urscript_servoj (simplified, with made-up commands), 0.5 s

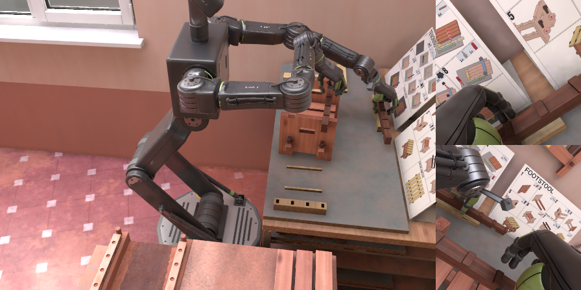R joints 96 6 -87 96 58 -96 94, 488 62 1020, 1 1 -100, 99 -12 1, 35, tips 15 22 124, 24 72 125, 7 72 125, -10 40 66, -22 39 59. L joints 82 18 -99 42 71 -44 37, 721 189 854, 0 0 -100, -100 -3 0, 35, tips 15 -22 125, 23 -72 125, 6 -72 125, -10 -40 66, -21 -39 60. Torso joints 408. Base. Camera 344 -1376 1972, -15 74 -65, 99 16 -4
right: servoj([1.6692, 0.1109, -1.5182, 1.6715, 1.0180, -1.6761, 1.6331])
right: rq_move(162)
right: set_thumb([0.015, 0.022, 0.124])
right: set_index([0.024, 0.072, 0.125])
right: set_middle([0.007, 0.072, 0.125])
right: set_ring([-0.010, 0.040, 0.066])
right: set_little([-0.022, 0.039, 0.059])
left: servoj([1.4246, 0.3163, -1.7212, 0.7330, 1.2387, -0.7737, 0.6452])
left: rq_move(162)
left: set_thumb([0.015, -0.022, 0.125])
left: set_index([0.023, -0.072, 0.125])
left: set_middle([0.006, -0.072, 0.125])
left: set_ring([-0.010, -0.040, 0.066])
left: set_little([-0.021, -0.039, 0.060])
set_torso([0.408])
set_base([0.000, 0.000, 0.0000])

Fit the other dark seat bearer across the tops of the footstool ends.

right: set_index([0.024, 0.073, 0.125])
right: set_ring([-0.010, 0.040, 0.065])
right: set_little([-0.021, 0.039, 0.059])
left: servoj([1.4244, 0.3169, -1.7212, 0.7356, 1.2366, -0.7743, 0.6474])
left: rq_move(193)
left: set_thumb([0.015, -0.028, 0.125])
left: set_index([0.023, -0.067, 0.125])
left: set_middle([0.006, -0.067, 0.125])
left: set_ring([-0.011, -0.040, 0.066])
left: set_little([-0.021, -0.039, 0.059])
set_base([0.000, 0.000, 0.0002])
